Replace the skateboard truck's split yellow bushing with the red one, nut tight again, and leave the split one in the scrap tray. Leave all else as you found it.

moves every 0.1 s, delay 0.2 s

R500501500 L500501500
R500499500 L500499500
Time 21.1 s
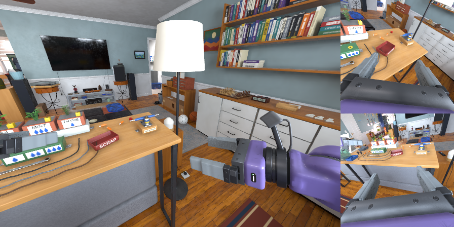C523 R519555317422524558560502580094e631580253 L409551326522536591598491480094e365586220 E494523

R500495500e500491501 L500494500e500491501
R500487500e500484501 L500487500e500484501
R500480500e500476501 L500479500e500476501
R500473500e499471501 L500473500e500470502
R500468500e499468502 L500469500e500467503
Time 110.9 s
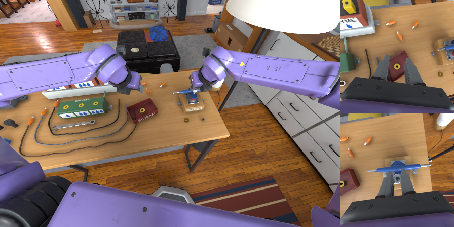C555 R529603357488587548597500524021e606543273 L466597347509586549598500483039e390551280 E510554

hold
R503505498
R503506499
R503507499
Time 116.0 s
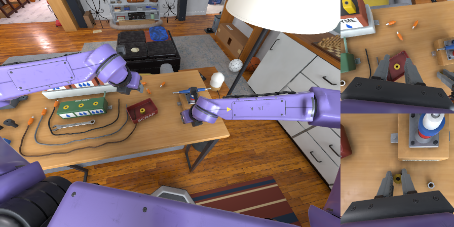C555 R521628333483589543593500536024e607549275 L466597347509586549598500483039e390551280 E510554

R503485499
R503468500
R506449507
R509440517500502500500
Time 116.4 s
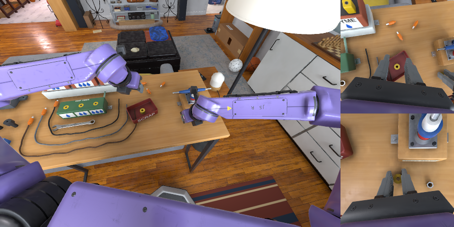C555 R521626333484589543593500536024e608548274 L466597347509587549598500483039e390551280 E510554

R515442534500505500500
R520451548500508500500
R522465554500509500500
R521477551501508500500
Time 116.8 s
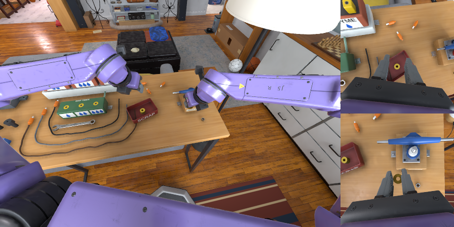C555 R523607340485589544594500533024e609542270 L466597348509586550598500483039e390551280 E510554

R515495535501506500500
R510508520
R506513507
hold
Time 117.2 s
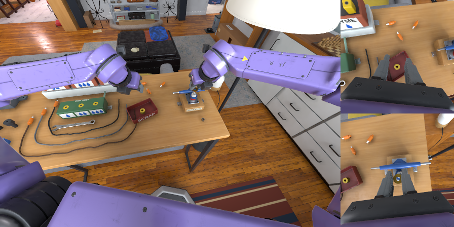C555 R529600356489589545597500525024e605541272 L466597347509586549598500483039e390551280 E510554

hold
hold
hold
hold
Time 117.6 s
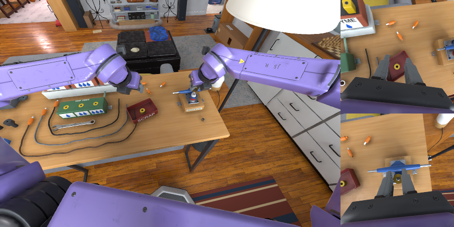C555 R529602357489588545597500524024e605543273 L466597347509586549598500483039e390551280 E510554

R503502498
R502502497
R502503497
R502503498
R503503499
R503504499
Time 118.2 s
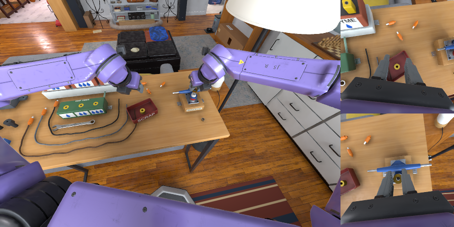C555 R529603357489588545597500524024e605543273 L466597347509586549598500483039e390551280 E510554

hold
R503504498
R503503498
R503504498
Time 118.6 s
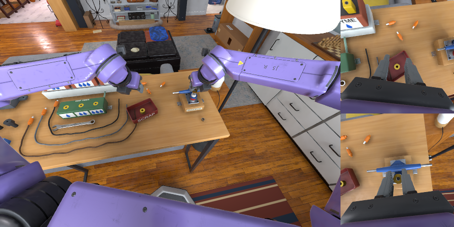C555 R529604357489588545597500524024e605543273 L466597347509586549598500483039e390551280 E510554

R503505498
R503507498
R503508498
R503508498
